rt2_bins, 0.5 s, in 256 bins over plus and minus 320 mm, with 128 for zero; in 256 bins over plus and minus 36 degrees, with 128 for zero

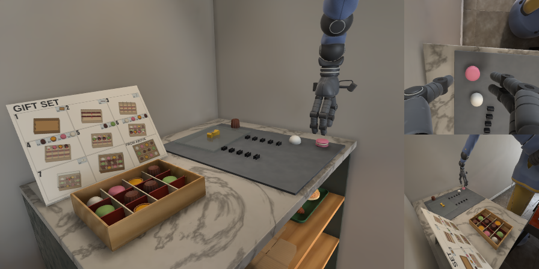R -299 -881 950, 0 -1 -100, 82 57 0, 78, tips 0 -51 177, 15 50 178, -15 49 178. Base. Camera 308 -107 1225, -18 -94 -30, -98 21 -6

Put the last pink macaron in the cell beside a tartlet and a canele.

0 129 128 111 128 128 128 165 128 130 128 128 126 128 128 126 128 128 128 128
